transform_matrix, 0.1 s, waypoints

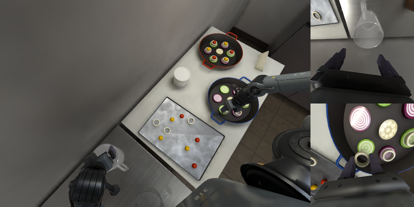R 184 -555 1077, 0 0 -100, -34 -94 0, 42. L 335 143 1291, 42 0 -91, 0 100 0, 94. Base. Head -35 69. Camera 206 -32 1892, 30 -21 -93, -57 -82 0
right matrix: 0.939 -0.345 -0.002 0.184 -0.345 -0.939 0.000 -0.555 -0.002 0.001 -1.000 1.077; gripper: 0.042
left matrix: -0.908 -0.001 0.419 0.335 -0.001 1.000 -0.001 0.143 -0.419 -0.001 -0.908 1.291; gripper: 0.094
base: 0.000 0.000 0.000
head: -0.612 1.196

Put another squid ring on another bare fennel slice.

right matrix: 0.938 -0.346 -0.002 0.179 -0.346 -0.938 -0.002 -0.571 -0.002 0.003 -1.000 1.071; gripper: 0.041
left matrix: -0.908 -0.001 0.419 0.335 -0.001 1.000 0.000 0.145 -0.419 0.000 -0.908 1.292
head: -0.610 1.196
